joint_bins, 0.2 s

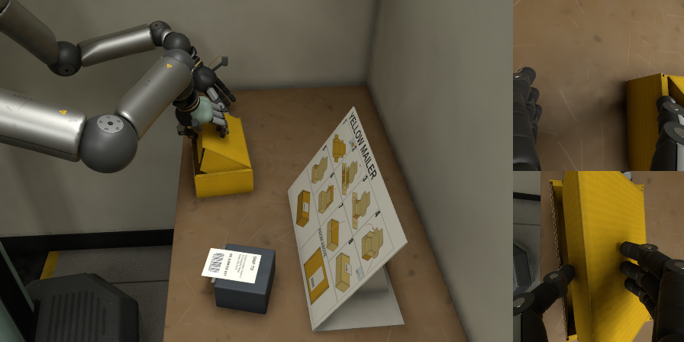R joints 70 19 -83 89 -61 -23 147, 579 59 137, 26 38 -89, 96 -4 27, 49, tips 0 -35 145, 23 31 146, 0 32 147, -23 37 146. L joints 19 20 4 81 -63 -45 151, 656 262 64, 53 -32 -79, -10 -94 31, 126, tips 0 76 145, 23 -74 147, 0 -74 147, -23 -74 147. Torso joints 817. Base. Camera 526 -1035 942, 12 74 -66, 98 -18 -2

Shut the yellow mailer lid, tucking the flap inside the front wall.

122 130 123 137 138 112 125 98 128 127 128 128 129 128 128 129 128 128 129 128 128 128 128 128 128 128 128 238 128 128 128 128 128 128 128 128 128 128 128 128 128 128 128 128
